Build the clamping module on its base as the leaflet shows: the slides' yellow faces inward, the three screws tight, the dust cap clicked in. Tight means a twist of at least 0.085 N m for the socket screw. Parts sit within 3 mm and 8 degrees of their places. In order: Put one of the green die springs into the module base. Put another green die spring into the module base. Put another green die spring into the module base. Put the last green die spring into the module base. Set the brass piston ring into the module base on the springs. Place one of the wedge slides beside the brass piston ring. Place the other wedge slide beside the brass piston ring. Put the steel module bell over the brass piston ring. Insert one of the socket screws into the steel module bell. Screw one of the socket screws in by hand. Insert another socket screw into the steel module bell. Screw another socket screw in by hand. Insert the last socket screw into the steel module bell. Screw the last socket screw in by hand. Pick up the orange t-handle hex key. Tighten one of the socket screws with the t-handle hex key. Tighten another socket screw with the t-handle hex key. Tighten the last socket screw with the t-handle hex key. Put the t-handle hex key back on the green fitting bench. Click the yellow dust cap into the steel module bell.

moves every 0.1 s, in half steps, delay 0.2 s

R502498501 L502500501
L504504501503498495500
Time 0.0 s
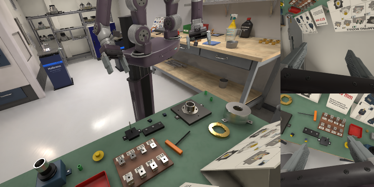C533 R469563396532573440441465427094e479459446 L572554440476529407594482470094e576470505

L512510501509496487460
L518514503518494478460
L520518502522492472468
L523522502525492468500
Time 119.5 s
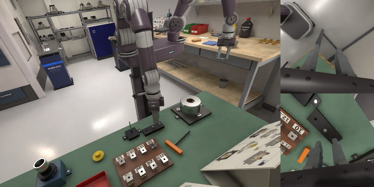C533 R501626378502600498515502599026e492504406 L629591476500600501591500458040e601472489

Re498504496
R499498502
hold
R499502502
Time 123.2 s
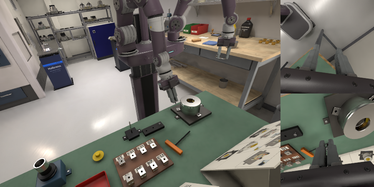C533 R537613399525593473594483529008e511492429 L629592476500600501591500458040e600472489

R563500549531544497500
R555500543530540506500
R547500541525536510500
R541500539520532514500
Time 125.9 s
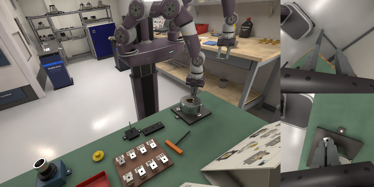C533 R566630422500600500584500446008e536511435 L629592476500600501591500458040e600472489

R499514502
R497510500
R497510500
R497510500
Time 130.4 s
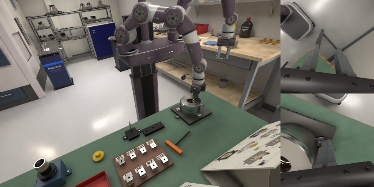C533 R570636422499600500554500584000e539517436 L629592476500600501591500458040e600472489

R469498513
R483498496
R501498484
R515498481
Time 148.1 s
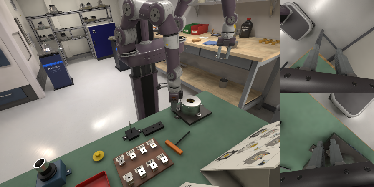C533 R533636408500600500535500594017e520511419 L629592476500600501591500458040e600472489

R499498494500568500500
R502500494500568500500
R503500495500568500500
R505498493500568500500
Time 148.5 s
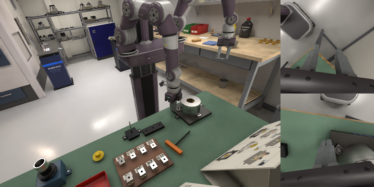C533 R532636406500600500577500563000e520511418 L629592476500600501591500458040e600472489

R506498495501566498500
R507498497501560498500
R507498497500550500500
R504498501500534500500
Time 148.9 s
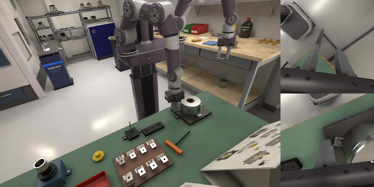C533 R534636405500600501599500511000e521511418 L629592476500600501591500458040e600472489

R502498501500516500500
hold
hold
R506500499
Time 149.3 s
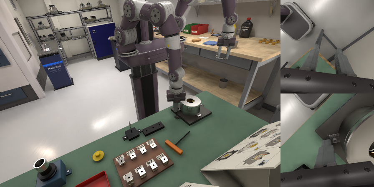C533 R535636405499600500600501495000e521511418 L629592476500600501591500458040e600472489

R513498499
R509498511
R507498522
R507498529
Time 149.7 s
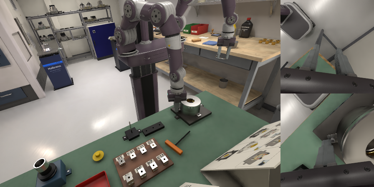C533 R536636405499600501600501495000e522511419 L629592476500600501591500458040e600472489

R505498531
R497496518
R490496503
R488498479
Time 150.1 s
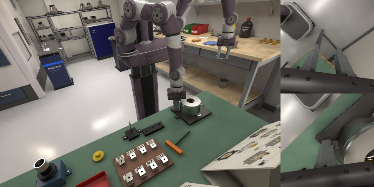C533 R537636410499600500600501495000e524511421 L629592476500600501591500458040e600472489

R492500460
R501500471
R510498492
R511498512498500499500
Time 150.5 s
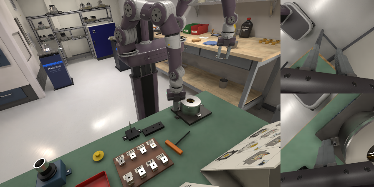C533 R536636405500600501600500495000e522511418 L629592476500600501591500459040e600472489

R507498525
R507498532
R505498531
R497498518
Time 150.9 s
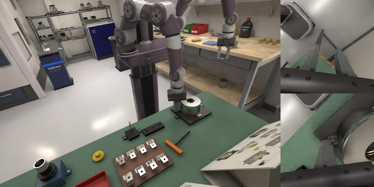C533 R537636408500600500600500495000e523511420 L629591476500600501591500458040e600472489

R490496500
R488496479
R492498463
R502500472
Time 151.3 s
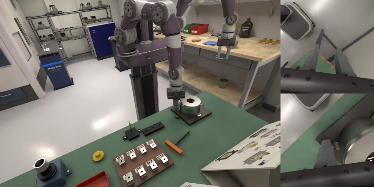C533 R536636408500600500600500495000e522511420 L629592476500600500591500459040e600472489

R510500492
R509498511
R506498523
R505498531
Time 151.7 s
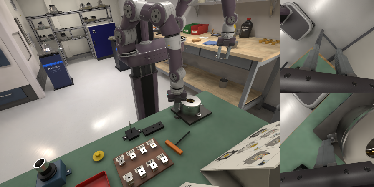C533 R536636405500600500600500495000e522511419 L629592476500600501591500458040e600472489

R505498531
R497496518
R490496503
R488498479
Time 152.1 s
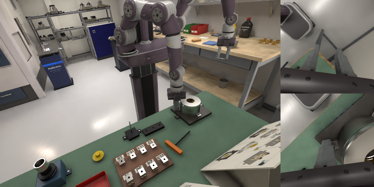C533 R536636410500600500600500495000e523511421 L629592476500600501591500458040e600472489

R493500461
R502500472
R510498492
R509498511
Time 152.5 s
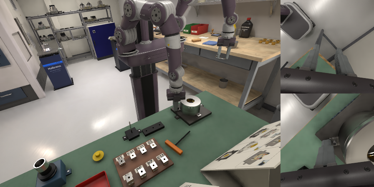C533 R536636405500600500600500495000e522511418 L629592476500600501591500459040e600472489

R506498523
R507498532
R505496531
R498496520
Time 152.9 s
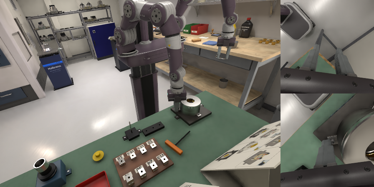C533 R536636407500600500600500495000e523511420 L629591476500600501591500458040e600472489

R490496503
R488498479
R492500463
R501500471
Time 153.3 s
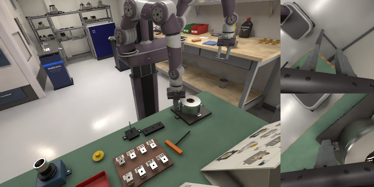C533 R536636409500600500600500495000e522511420 L629592477500600500591500459040e600472489

R511498491
R511498512
R506498523
R505498531
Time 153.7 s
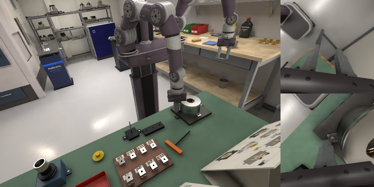C533 R536636405500600501600500495000e522511419 L629592476500600501591500458040e600472489

R505498531
R498496520
R490496503
R488498479
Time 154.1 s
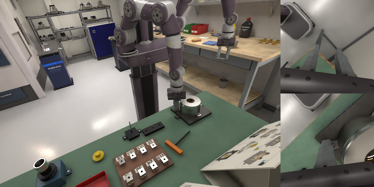C533 R537636410500600500600500495000e523511421 L629592476500600501591500458040e600472489

R492500463
R502500472
R511498491
R509498511
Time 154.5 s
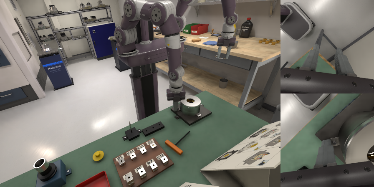C533 R536636405500600500600500495000e522511418 L629592476500600501591500459040e600472489

R506498523
R507498532
R505498531
R498496520
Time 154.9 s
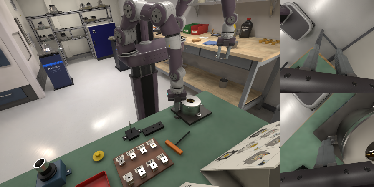C533 R536636407500600500600500495000e523511420 L629591476500600501591500458040e600472489

R490496503
R488498479
R490500461
R493500471
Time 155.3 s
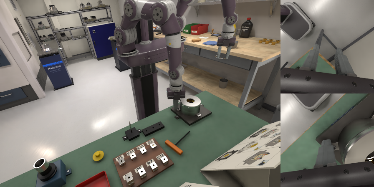C533 R536636408500600500600500495000e522511420 L629592477500600500591500459040e600472489

hold
hold
hold
hold
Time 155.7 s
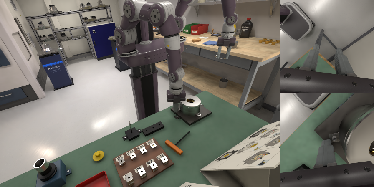C533 R535636404500600500600500495000e521511418 L629592476500600501591500458040e600472489

R504498501
R513498502
R511498512
R506498523
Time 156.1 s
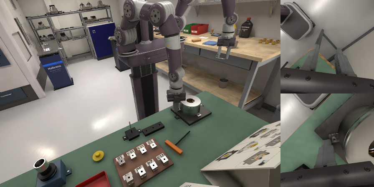C533 R536636405500600500600500495000e522511418 L629592476500600501591500458040e600472489

R505498531
R505498531
R499498519
R490494510
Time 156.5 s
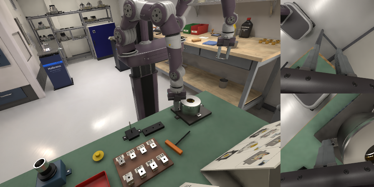C533 R536636409499600500600501495000e523511421 L629591476500600501591500458040e600472489

R486474502
R488448499
R486424495
R485416487498502499540
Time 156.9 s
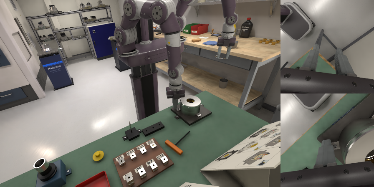C533 R535632410500600500600500495000e521505422 L629592476500600501591500459040e600472489

R486446464491512491540
R488484438483524483540
R486502422479528478540
R485508416477528477540
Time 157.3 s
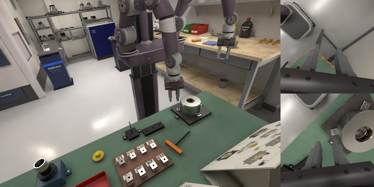C533 R533618402507599492599492486052e513495422 L629592476500600500591500459040e600472489

R484508418474528477514
R483506420476528478500
R481508416486530485500
R477514411496530492500
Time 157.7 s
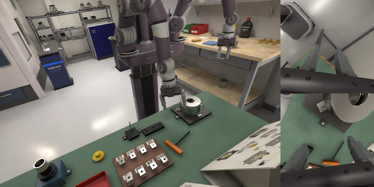C533 R531620386519595475592474471094e507499416 L629592476500600501591500458040e600472489

R475514414507528500500
R477512421515528506500
R477512428521528508500e497526444 Le498500499
R477512432528528510500
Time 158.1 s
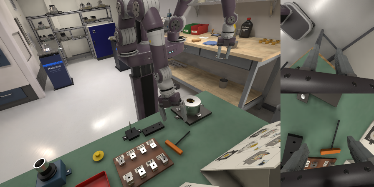C533 R527623368516595472583472451094e504505407 L629592476500600501591500458040e600472489

R476514440529528511500
R480514449528528510500
R484516457521522508500
R488520465513514506500
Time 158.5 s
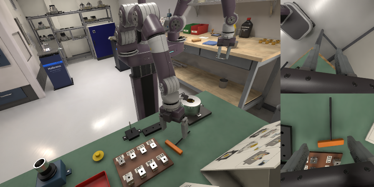C533 R523627353504600491571491430094e503515396 L629592476500600501591500458040e600472489

R492512480505506503500
hold
hold
hold
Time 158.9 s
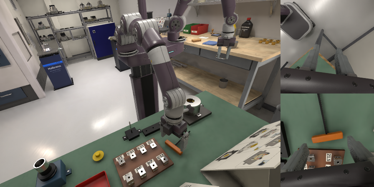C533 R521630347500600501565501424094e502523392 L629592476500600501591500458040e600472489

hold
hold
R500514503
R500530503
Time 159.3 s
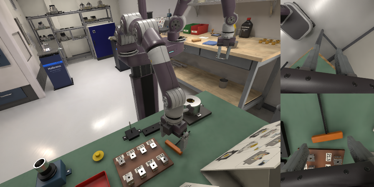C533 R521630347500600500565500424094e502523392 L629592476500600501591500458040e600472489

R500532503
R499526502
R498522503
R498522503
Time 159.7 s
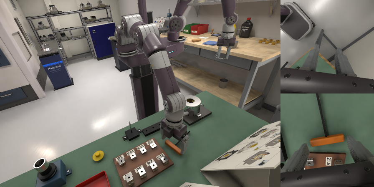C533 R521637347500600500565500424094e503529392 L629592476500600501591500458040e600472489

R499520502
R499516502
R500508500
hold
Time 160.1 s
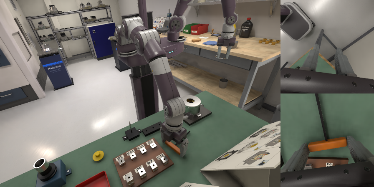C533 R521641347500600500565500424094e503533392 L629592476500600501591500458040e600472489

hold
R496498502500500500476
hold
R499498502
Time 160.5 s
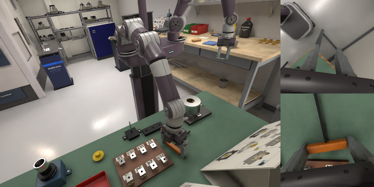C533 R521642347500600500565500424092e503534392 L629592476500600501591500458040e600472489

hold
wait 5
R498498503
hold
hold
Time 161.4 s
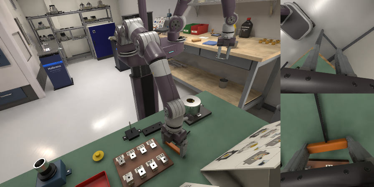C533 R521642347500600500565500424089e503534392 L629592476500600501591500458040e600472489

hold
R502476501498496499500
R506454502494492498500
R516444501485480497500
R526442501478466497500
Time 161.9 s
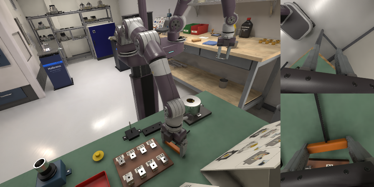C533 R522639347500600499566499425089e503528392 L629592476500600501591500458040e600472489

R532440500474460499500
R532442500472458498500
R529448501471458499500
R530454502472460502500
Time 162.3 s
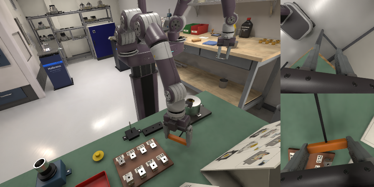C533 R529625347507598479585484450089e506514398 L629592476500600501591500458040e600472489

R551462507478458504500
R570470512483456507500
R577482515485456511500
R582492516485452511500
